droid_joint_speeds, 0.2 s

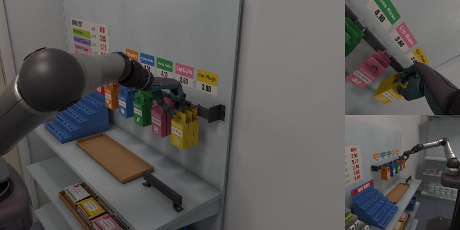R joints 67 54 94 112 -113 57 64, 597 -61 287, 33 -25 -91, 94 1 33, 8, tips 15 35 124, 24 58 125, 7 58 125, -10 41 62, -21 39 57. Torso joints 679. Base. Camera -1 -759 642, 60 71 -37, 77 -64 1

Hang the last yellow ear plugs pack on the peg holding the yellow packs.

[0.00, 0.00, 0.00, 0.00, 0.00, 0.00, 0.00, 0.91, 0.000, 0.000, 0.000, 0.000, 0.000, 0.000, 0.000, 0.000, 0.000, 0.000, 0.000, 0.000, -0.002, -0.001, 0.006, 0.000, 0.000, 0.000, 0.00]
